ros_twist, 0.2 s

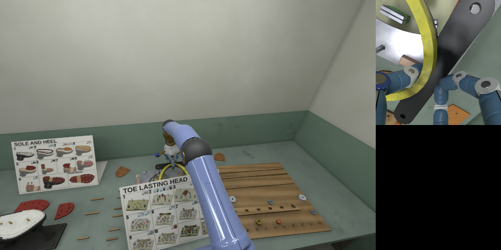R 648 124 126, -5 0 -100, 100 2 -5, 14, tips 0 -26 147, 4 8 140, -6 8 140. Base. Camera 28 137 807, 82 -14 -56, -16 -99 0

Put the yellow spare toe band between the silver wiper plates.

twist: {linear: {x: 0.038, y: 0.201, z: -0.021}, angular: {x: 0.00, y: 0.02, z: 0.04}}
gripper: {position: 0.018}
thumb: {thumb_x: 0.000, thumb_y: 0.000, thumb_z: 0.000}
index: {index_x: 0.000, index_y: 0.000, index_z: 0.000}
middle: {middle_x: 0.000, middle_y: 0.000, middle_z: 0.000}
cmd_vel: {linear: {x: 0.000, y: 0.000}, angular: {z: 0.00}}
